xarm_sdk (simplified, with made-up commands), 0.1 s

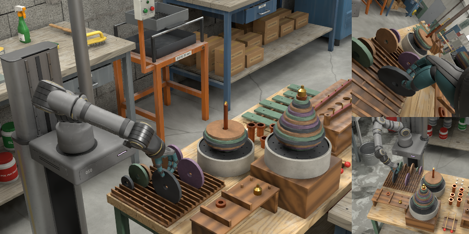R 468 50 129, -1 0 -100, 0 100 0, 19, tips 13 24 105, 17 57 105, 3 55 105. Base. Camera 1501 -949 1089, -62 63 -47, 73 68 -4
arm.set_servo_cartesian([468.2, 50.1, 128.8, 179.9, -0.4, -179.7])
arm.set_gripper_position(203)
arm.move_thumb(12.5, 23.9, 104.6)
arm.move_index(17.2, 56.9, 104.9)
arm.move_middle(3.2, 54.6, 105.2)
base.move(0.0, 0.0, 0.0)

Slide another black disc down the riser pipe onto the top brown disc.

arm.set_servo_cartesian([468.2, 50.2, 120.5, 179.9, -0.3, -179.8])
arm.set_gripper_position(127)
arm.move_thumb(12.5, 27.9, 104.6)
arm.move_index(17.2, 52.9, 104.9)
arm.move_middle(3.2, 49.6, 105.3)
base.move(0.1, -0.1, 0.0)
